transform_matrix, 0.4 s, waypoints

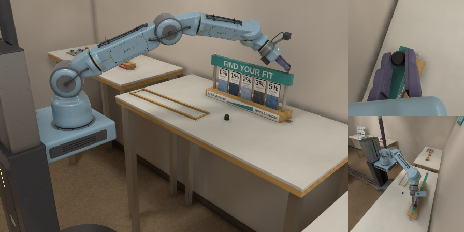R 732 -485 225, 36 -70 -61, -89 -45 0, 19. Base. Camera -458 -1183 616, 60 68 -41, 75 -66 0
matrix: 0.276 -0.892 0.357 0.732 -0.548 -0.451 -0.705 -0.485 0.790 -0.001 -0.614 0.225; gripper: 0.019
base: 0.000 0.000 0.000

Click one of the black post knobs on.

matrix: 0.275 -0.893 0.357 0.734 -0.547 -0.451 -0.705 -0.489 0.790 -0.001 -0.613 0.207; gripper: 0.000
